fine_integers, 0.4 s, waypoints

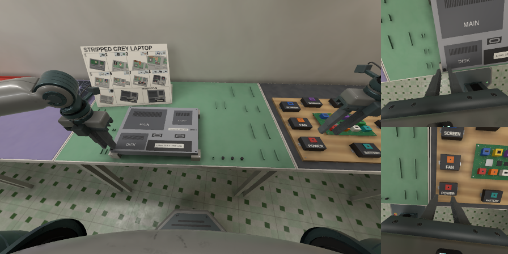R 453 -506 138, 0 0 -100, -10 -100 0, 40. L 400 329 82, 0 -1 -100, -1 -100 1, 22. Base. Camera 129 2 548, 62 2 -78, 3 -100 0
45344,-50633,13815,31362,-1517,66,4000,40009,32896,8239,31347,-156,-27,2222,0,0,0

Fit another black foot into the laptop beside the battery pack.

45381,-50662,13766,31369,-1518,65,4000,39858,18185,8505,31378,-147,-53,2222,-1,2,2
